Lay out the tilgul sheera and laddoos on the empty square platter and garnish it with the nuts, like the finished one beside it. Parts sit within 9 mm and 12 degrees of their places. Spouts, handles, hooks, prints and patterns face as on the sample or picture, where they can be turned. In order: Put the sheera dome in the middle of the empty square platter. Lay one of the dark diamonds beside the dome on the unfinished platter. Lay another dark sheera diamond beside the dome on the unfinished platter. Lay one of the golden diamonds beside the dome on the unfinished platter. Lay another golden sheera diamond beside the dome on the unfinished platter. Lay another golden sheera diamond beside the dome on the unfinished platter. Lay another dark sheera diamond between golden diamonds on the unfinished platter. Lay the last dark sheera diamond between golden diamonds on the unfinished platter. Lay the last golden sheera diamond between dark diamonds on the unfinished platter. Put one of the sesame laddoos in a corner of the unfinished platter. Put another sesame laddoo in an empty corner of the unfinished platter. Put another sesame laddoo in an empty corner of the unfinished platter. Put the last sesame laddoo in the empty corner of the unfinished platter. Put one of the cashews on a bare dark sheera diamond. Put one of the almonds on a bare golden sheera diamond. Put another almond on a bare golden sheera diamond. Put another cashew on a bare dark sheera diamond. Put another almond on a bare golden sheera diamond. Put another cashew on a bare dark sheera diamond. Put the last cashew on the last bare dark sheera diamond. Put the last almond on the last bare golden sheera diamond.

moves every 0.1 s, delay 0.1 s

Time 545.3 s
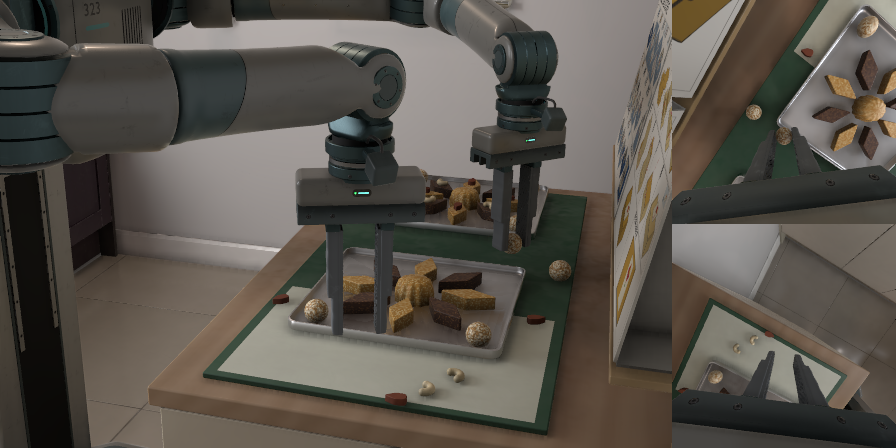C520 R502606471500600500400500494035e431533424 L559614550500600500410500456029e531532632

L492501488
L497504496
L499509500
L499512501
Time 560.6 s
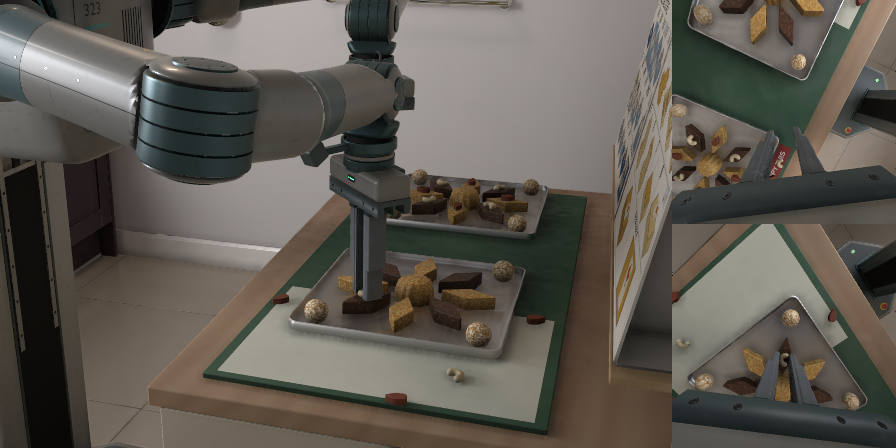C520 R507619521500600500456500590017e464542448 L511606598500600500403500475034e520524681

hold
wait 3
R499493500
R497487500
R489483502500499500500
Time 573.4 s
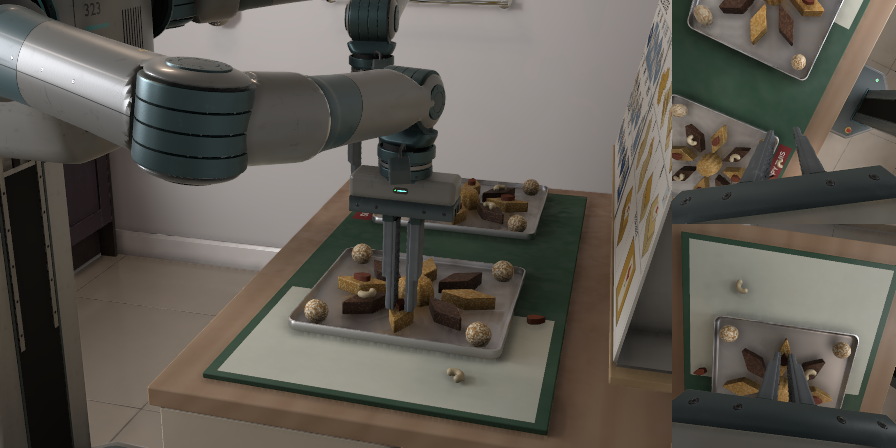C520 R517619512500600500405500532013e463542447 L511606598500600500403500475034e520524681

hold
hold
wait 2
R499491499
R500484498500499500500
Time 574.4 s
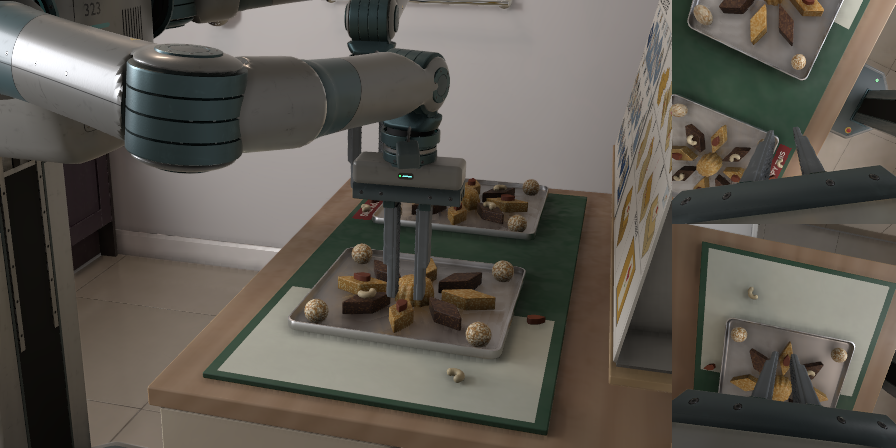C520 R519613508500600500403500524022e462539445 L511606598500600500403500475034e520524681

R520500447500471500500
R521504446500470500500
R520510448499471500500
R517514453499473499500
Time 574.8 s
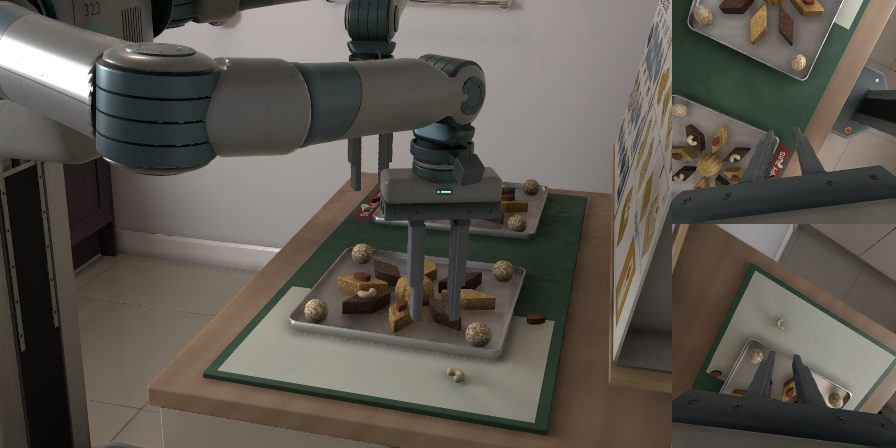C520 R526613489500600501401500489032e457538441 L511606598500600500403500475034e520524681

R512515465499480499500
R507512478499488499500
R503507491
R501502497
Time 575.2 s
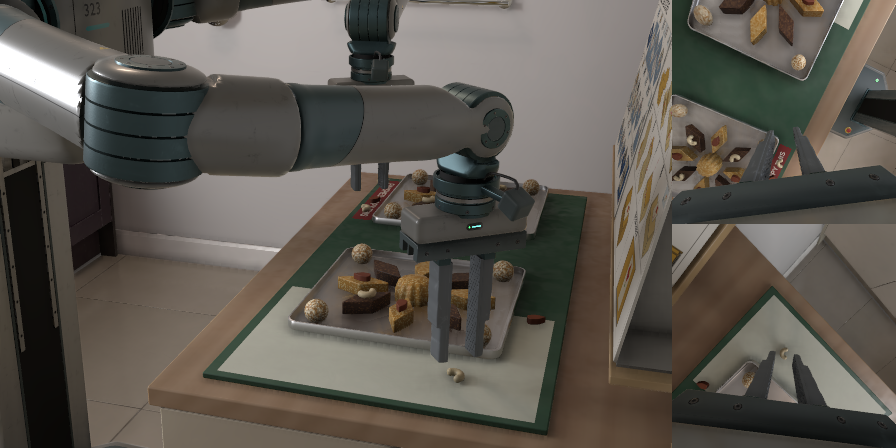C520 R530618477500600500406500467032e455540439 L511606598500600500403500475034e520524681

R500499500500499500500
hold
R499499501
R499500501
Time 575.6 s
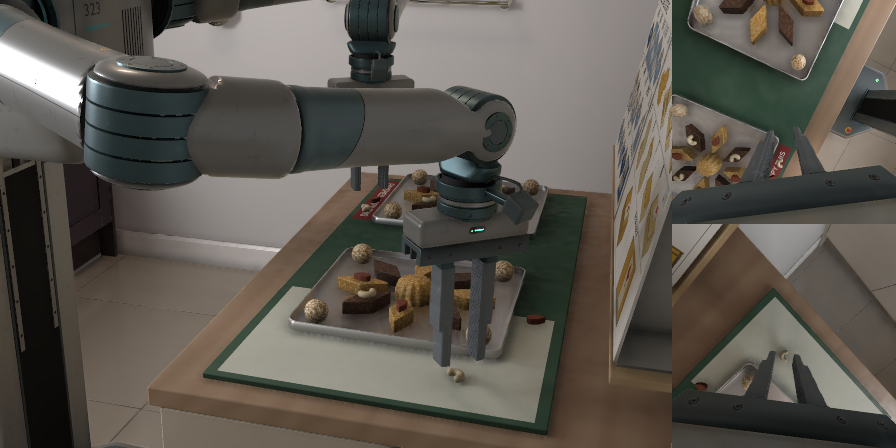C520 R531618477500600500406500466032e455541439 L511606598500600500403500475034e520524681

R499505501
R498510502e503503503
R498513502
R499513501
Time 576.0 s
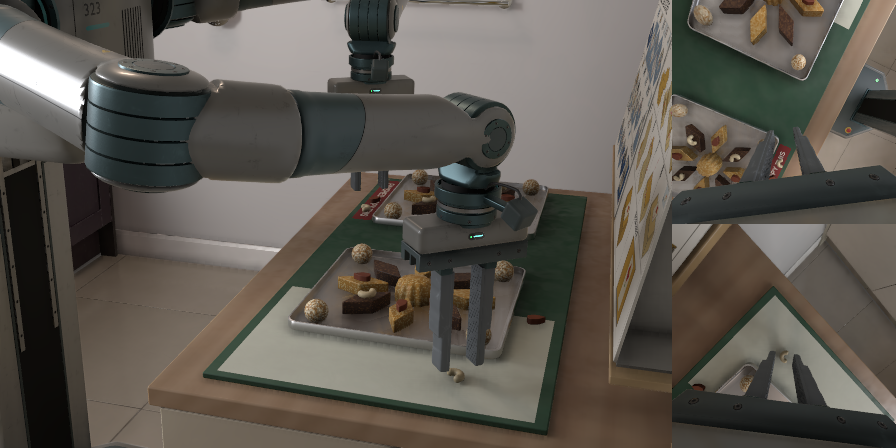C520 R530621477500600500406500466032e455541439 L511606598500600500403500475034e520524681

R499510500
R499505500500499499497
R499502500
R499500500500500500497
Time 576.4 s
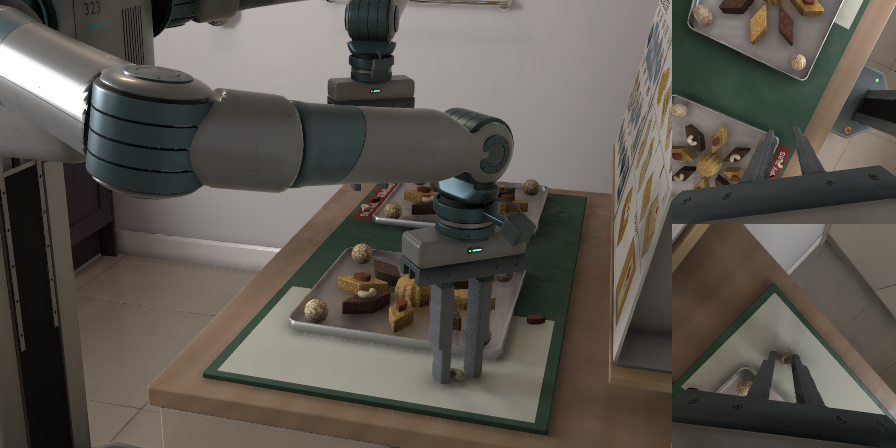C520 R530624478500600500406500465029e455543440 L511606598500600500403500475034e520524681

R499500500
R499499500500500500497
hold
R499499500500500500497
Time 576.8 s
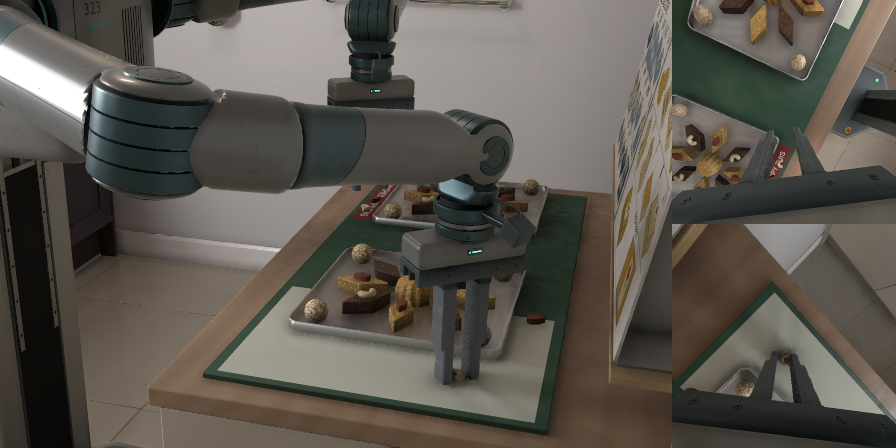C520 R530625477500600500406500465023e455543440 L511606598500600500403500475034e520524681

hold
R500499500500500500497
R499499500
R499498500500500499497
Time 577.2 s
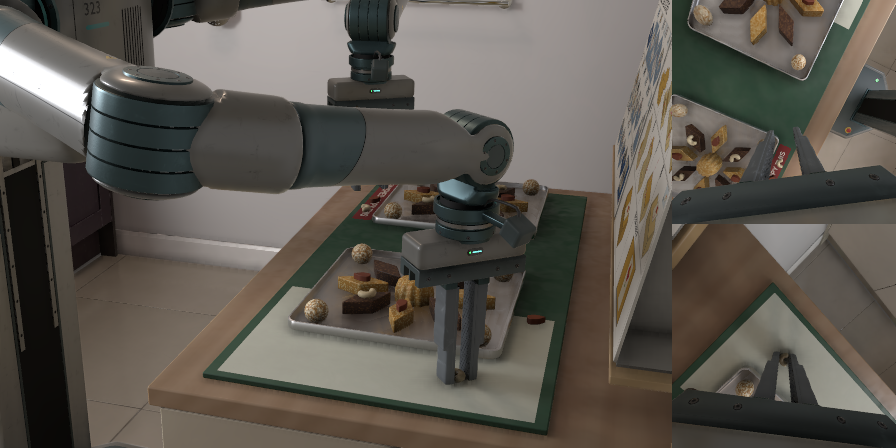C520 R530625477500600500406500465018e455543440 L511606598500600500403500475034e520524681

R499491502
R499482506
R499472518500499500500
R499469531500497500500
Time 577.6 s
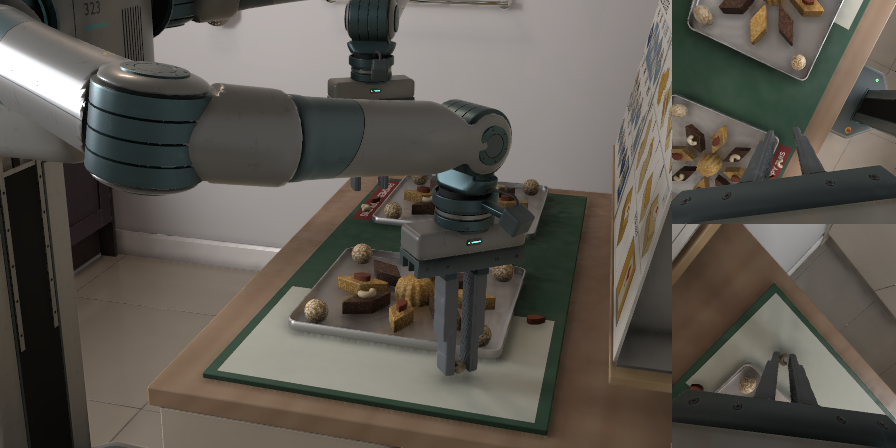C520 R530621479501600500406501465017e455542439 L511606598500600500403500475034e520524681

R499476546500496501500
R500485555500495501500
R500494560500495501500
R500498559500495500500
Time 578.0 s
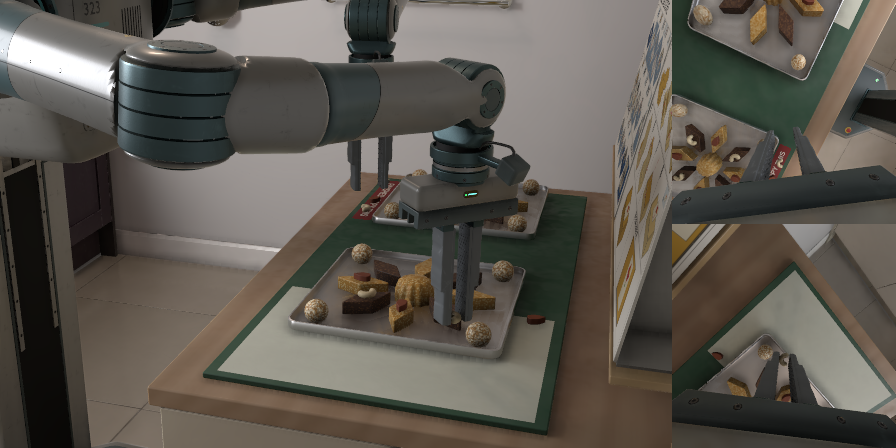C520 R531613495500600500408500461017e461538444 L511606598500600500403500475034e520524681

R499500550500495500500
R498501537
R498504521
R499506509
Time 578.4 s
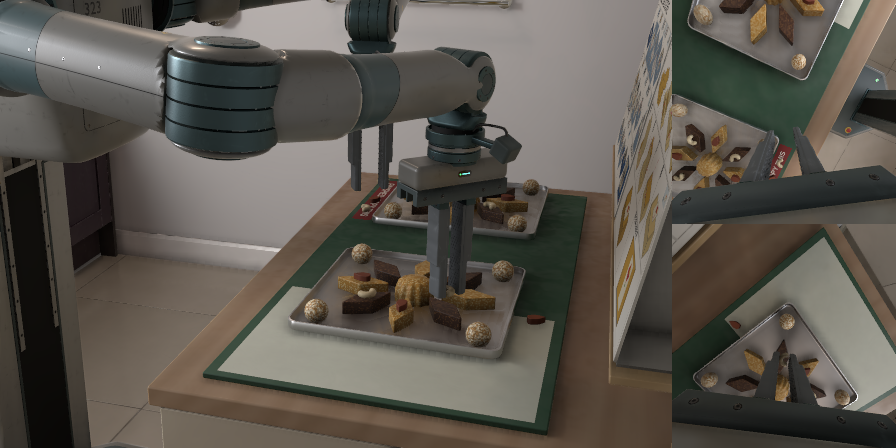C520 R531614512500600500410499456017e469538453 L511606598500600500403500475034e520524681

R499505502
R499502500501499499500
hold
hold
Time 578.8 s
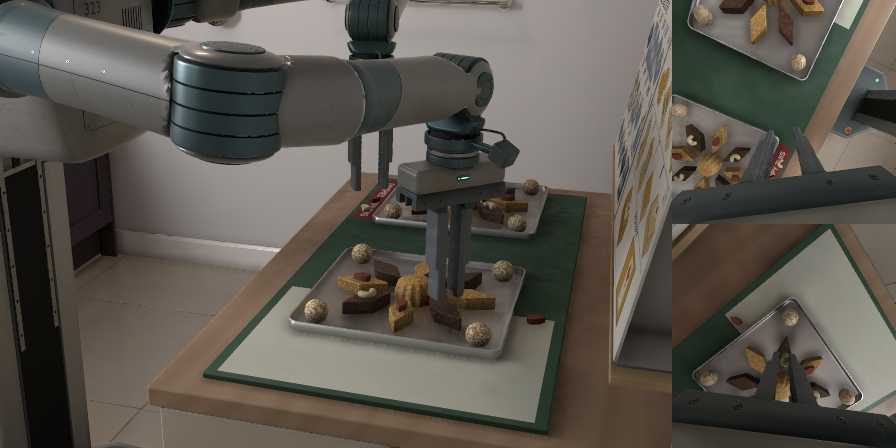C520 R531615513500600500410500455017e470540455 L511606598500600500403500475034e520524681

hold
R499503498500501500500
R499508498
R499510498
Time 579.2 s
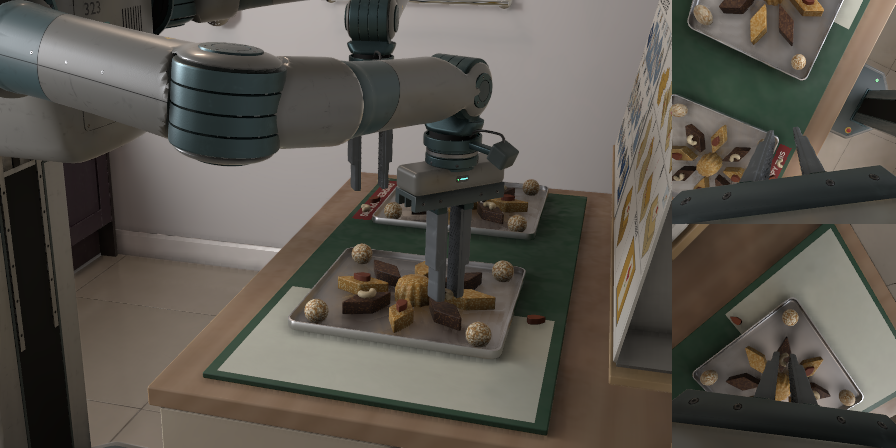C520 R531616513500600500410500456017e470540454 L511606598500600500403500475034e520524681

R499508499
R499504499
R499502499500500500509
hold
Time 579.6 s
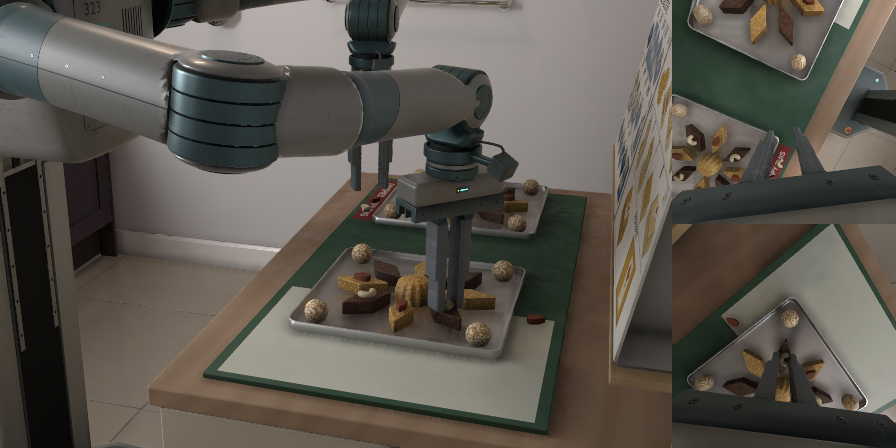C520 R531619513500600500410500456017e470542454 L511606598500600500403500475034e520524681

hold
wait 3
R499492500
R500486500500498500500
R507482500500491500500
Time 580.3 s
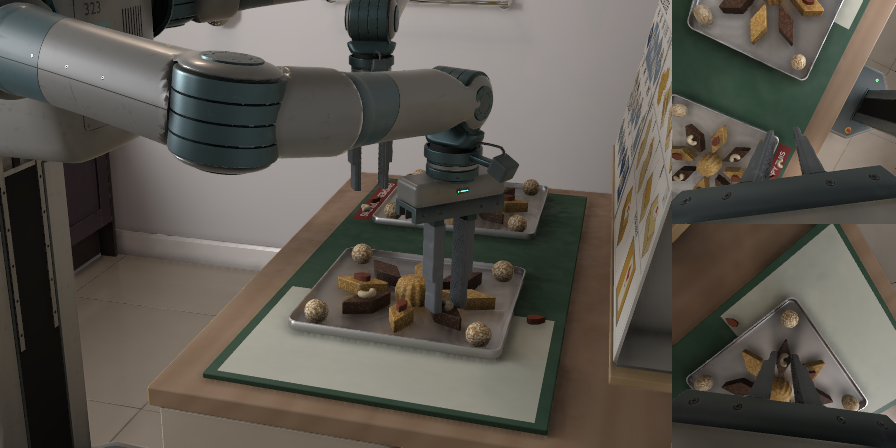C520 R531619513500600500410500456026e470542454 L511606598500600500403500475034e520524681

R515484501500482500500
R527489501500470500500
R537495502500459499500
R543500501500452499500
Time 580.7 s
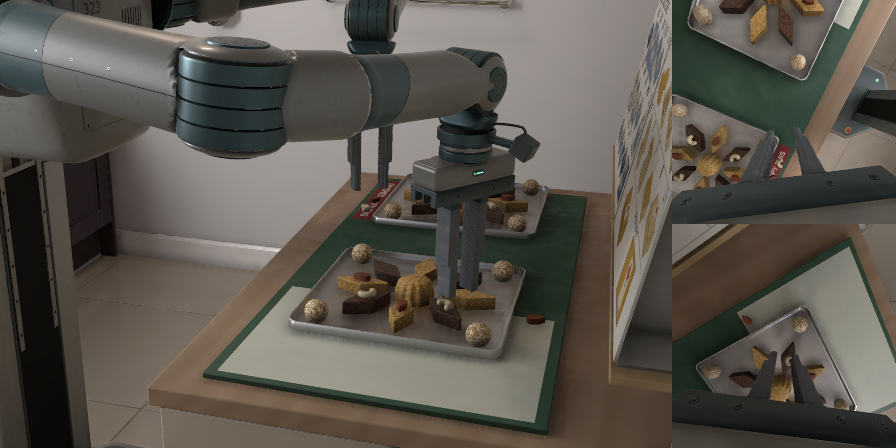C520 R536613513500600501421500439026e472539457 L511606598500600500403500475034e520524681

R545503501500450499500
R543507501499452499500
R539511501499456499500
R528512501499468499500
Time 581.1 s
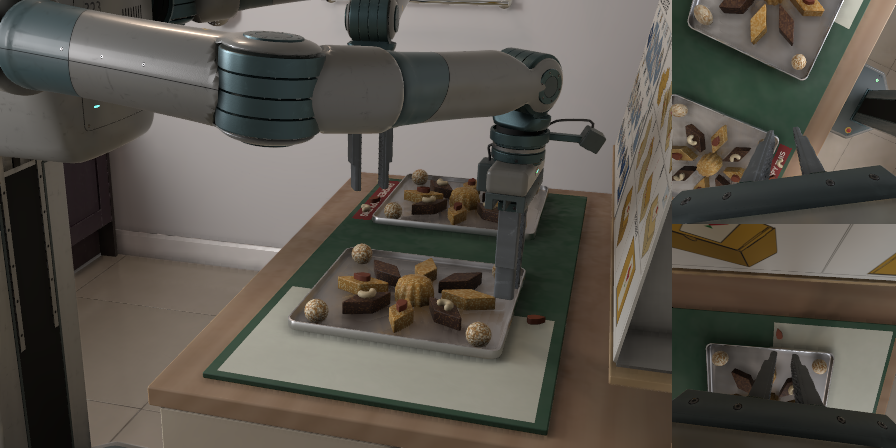C520 R553614513499600501469501405026e480539469 L511606598500600500403500475034e520524681

R517510500500480499500
R507505499500490499500
hold
R499500499
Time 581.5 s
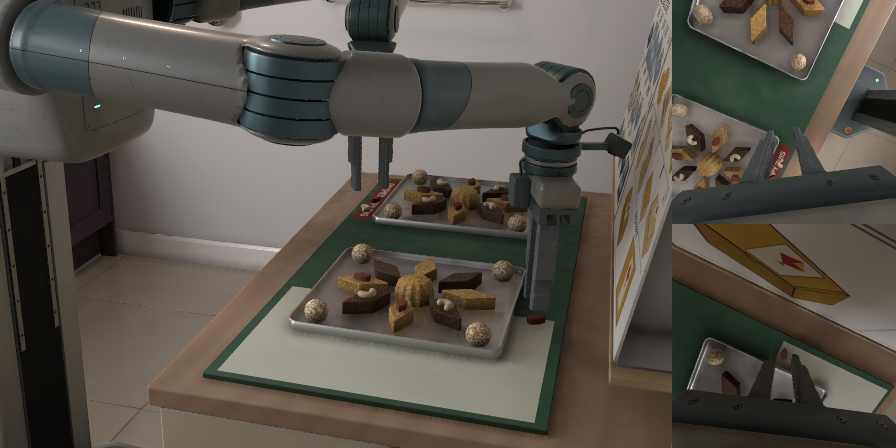C520 R561618513499600500500500400026e484541477 L511606598500600500403500475034e520524681

hold
hold
R499505499500501499500
R499510499
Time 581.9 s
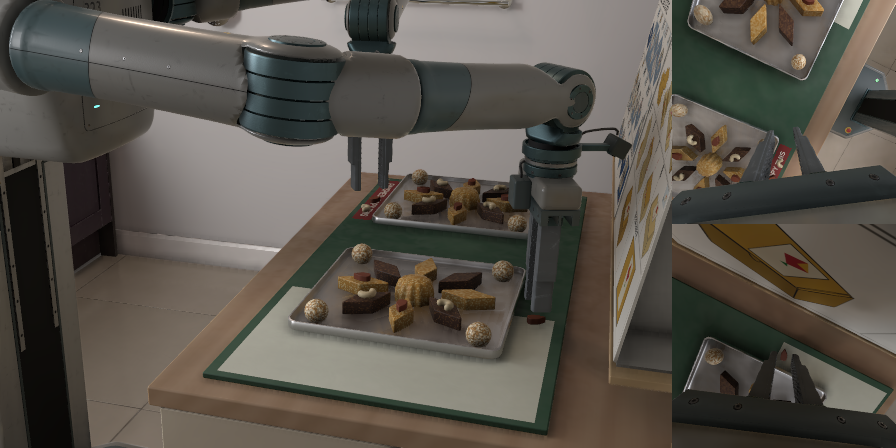C520 R561618513500600500501500400026e484542478 L511606598500600500403500475034e520524681

R498513499
R499512499
R499509499
R499505499500500500497
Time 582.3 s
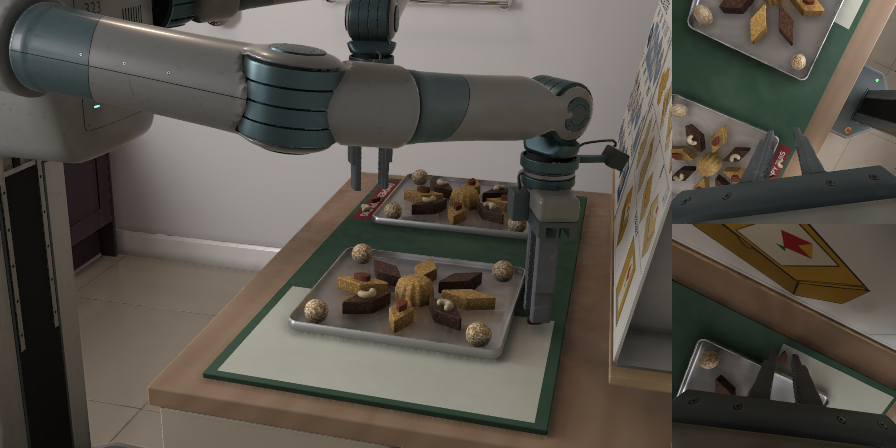C520 R561623513500600500500500400026e483544478 L511606598500600500403500475034e520524681

R498502500
R498501500
hold
hold
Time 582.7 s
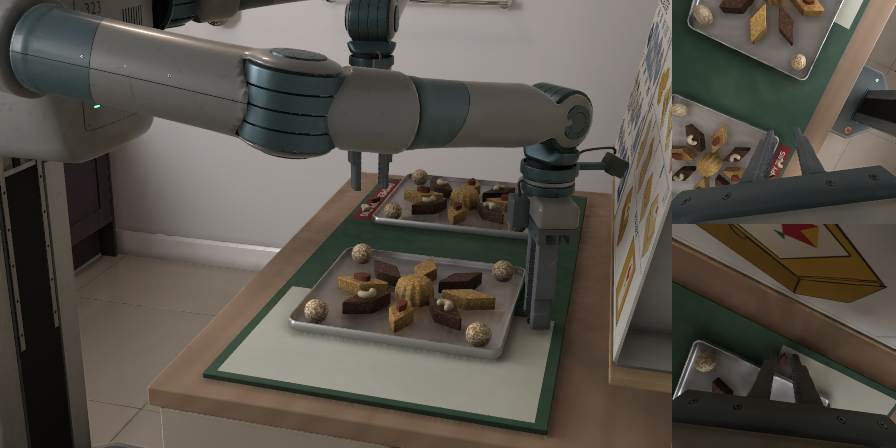C520 R561624513500600500500500400026e483545478 L511606598500600500403500475034e520524681

R499499500500500500497
hold
R499499500500500500497
hold
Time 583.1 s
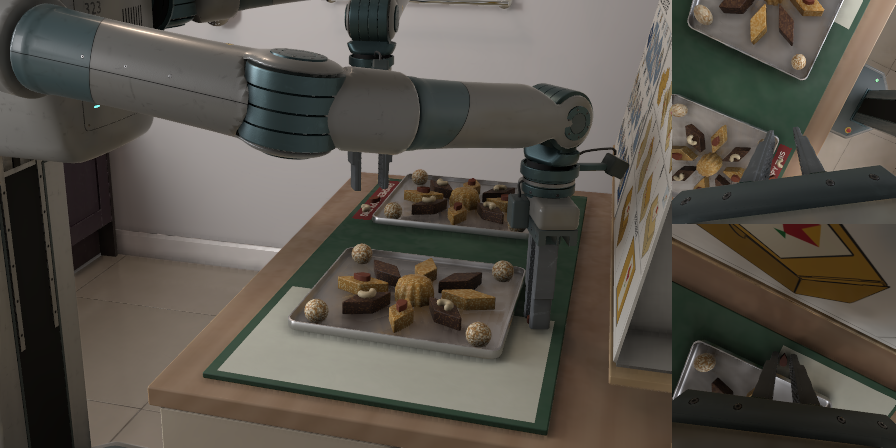C520 R561625513500600500500500400021e484545478 L511606598500600500403500475034e520524681

R498499499500500500497
hold
R498499499500500500497
hold
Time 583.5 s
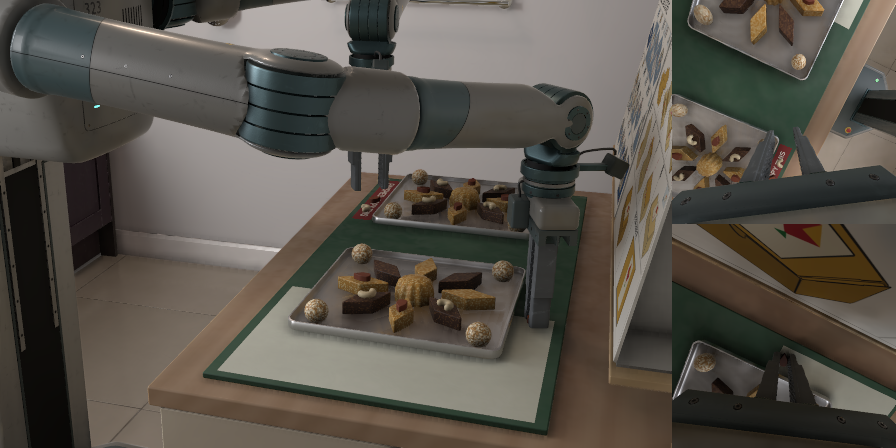C520 R561625513500600500500500400015e484545478 L511606598500600500403500475034e520524681

R499498499500500500497
R499497500
R499490500
R497482501500501499500
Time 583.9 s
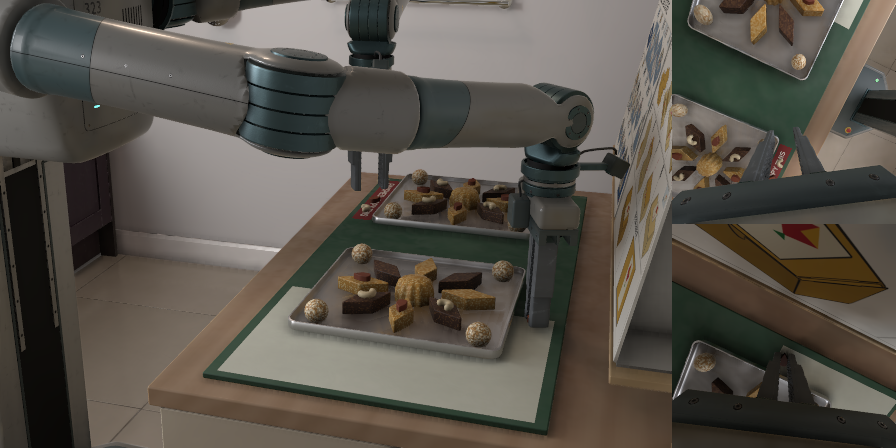C520 R561624513500600500500500400013e484545478 L511606598500600500403500475034e520524681

R491473503500504499500
R483470507500507500500
R471476513500512500500
R462486518500516500500
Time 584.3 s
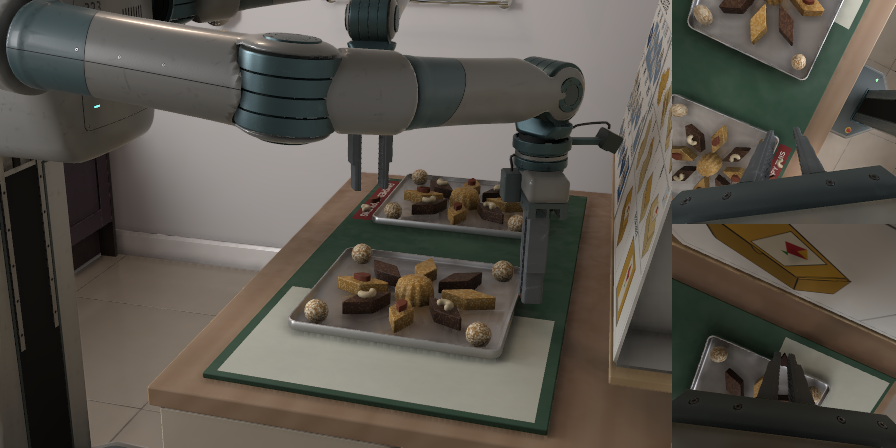C520 R557616515500600500494500400013e483540475 L511606598500600500403500475034e520524681

R458496519501519500500e491497481
R461502518501518501500e491500484
R471504514501513501500
R481505509500508501500
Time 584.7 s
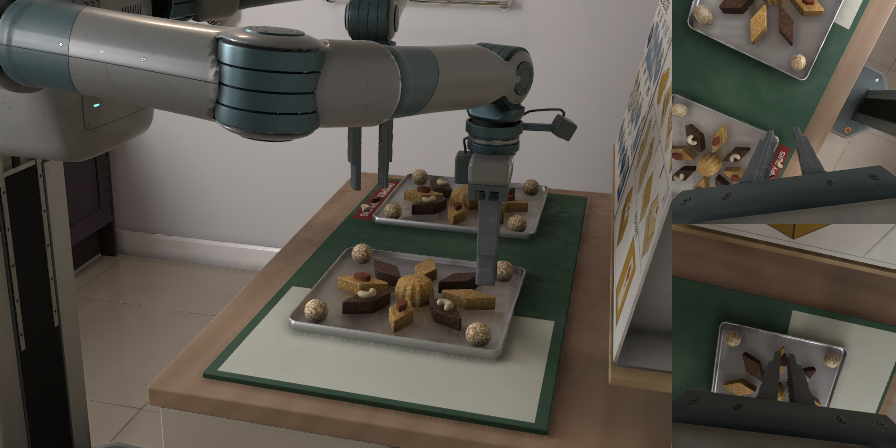C520 R544614522501600500473500404013e479538467 L511606598500600500403500475034e520524681

R490502504
R495501501
hold
hold
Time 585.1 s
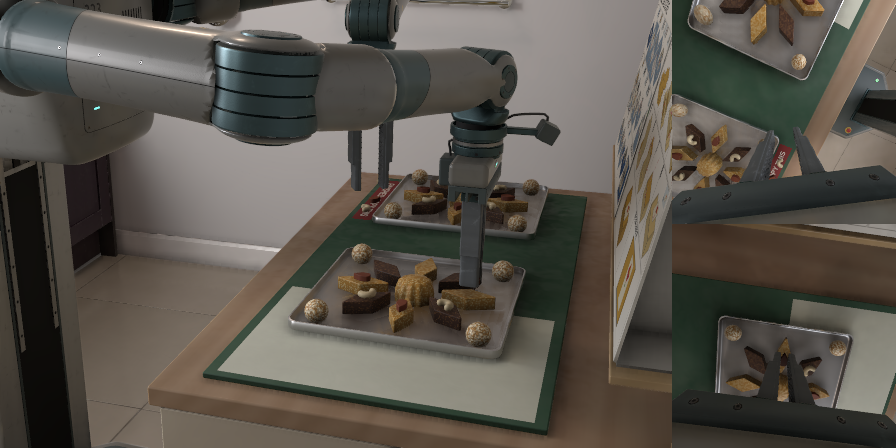C520 R541615523500600500468500405013e478539466 L511606598500600500403500475034e520524681

R499499500501500500500
R499500500
R499504500
R499508500
R499510500
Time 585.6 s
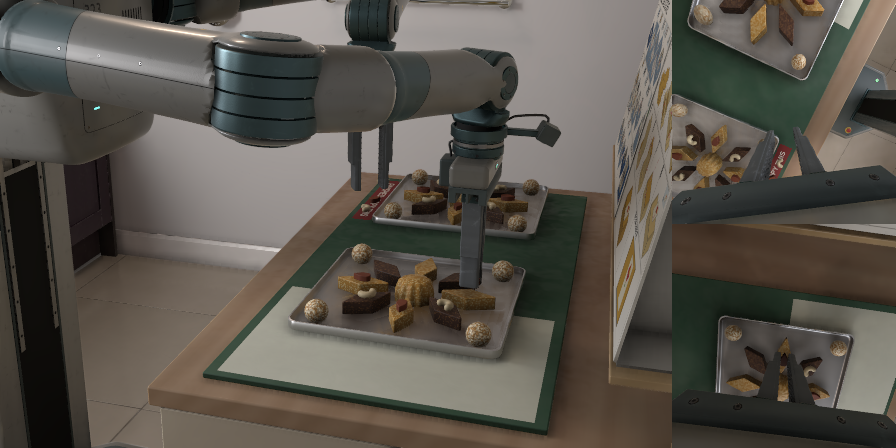C520 R541616523500600500468500405013e478539466 L511606598500600500403500475034e520524681

R499508500
R499505500
R499502500500500500509
hold
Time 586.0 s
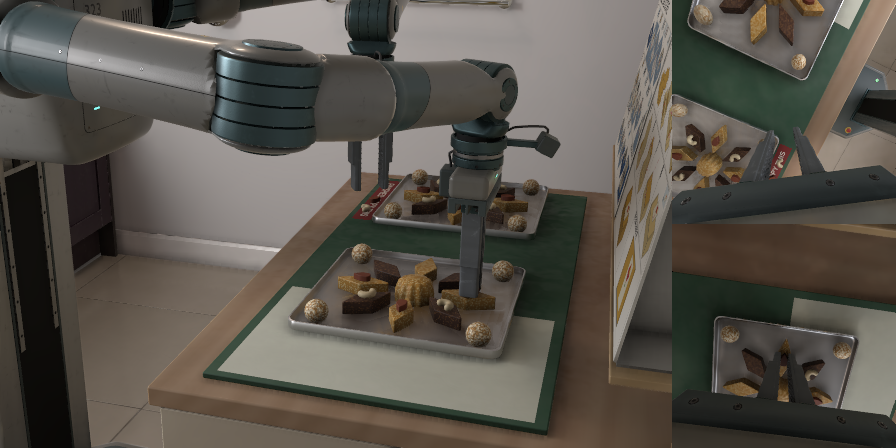C520 R541619523500600500468500405013e478541466 L511606598500600500403500475034e520524681

hold
hold
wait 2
R499490499 L499503505500502500500
R498480497 L499507512500503500493
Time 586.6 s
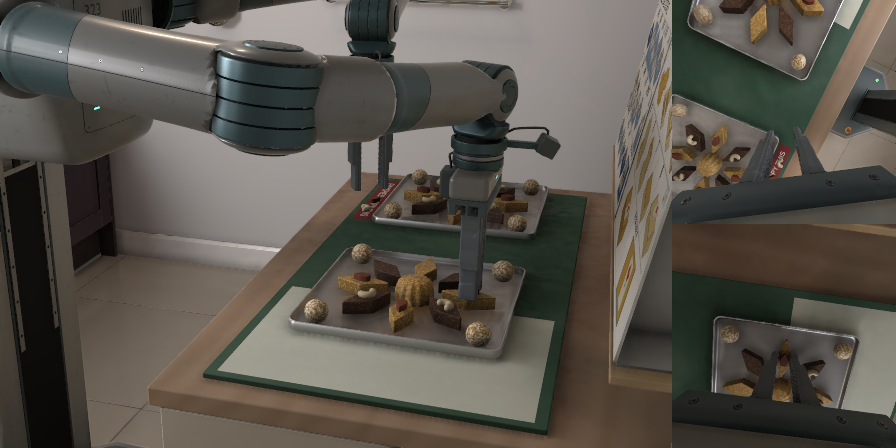C520 R541619524500600500468500405022e478541467 L511606598500600500403500476034e520524681

R495468488 L498513530500507500500
R490463475 L497518546500510500500
R484467457 L496522558500513500500
R479475443 L496522558500513499500
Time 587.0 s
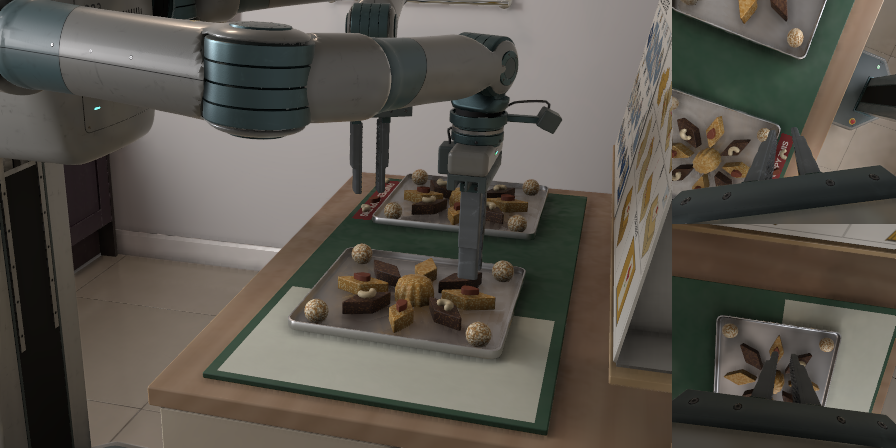C520 R539609518500600500468500405022e476536463 L511612610500600500401500485027e515527690

R476487433 L496518544500510499500
R476495429500501500540 L498513527501506500500e481504522
R475501428500501500540 L499507511501503500500
R476503429500500500540 L500503504
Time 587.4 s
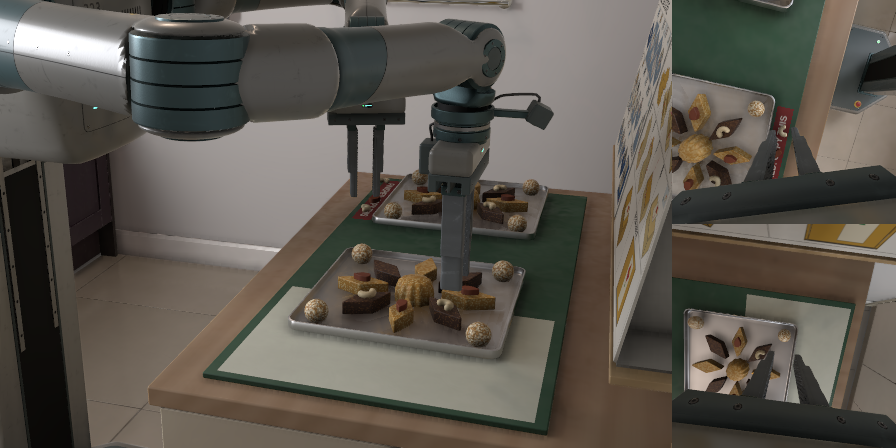C520 R531604495501600500467501405051e463533446 L510618625500600500400500496027e503532707

R476504433500500501540
R479503440499500501540
R484503456499500500526
R490502473
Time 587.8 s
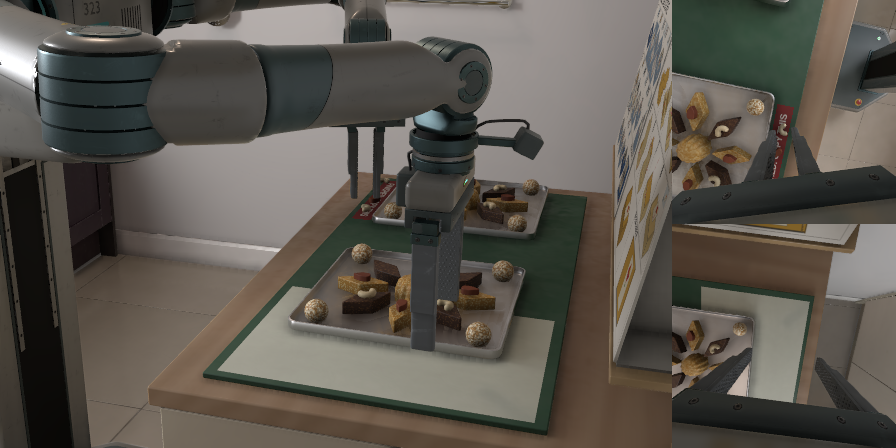C520 R522605471500600500467500405128e448533433 L510619625500600500400500497027e503532708

R495501488 L499499500
hold
hold
R499499500
hold
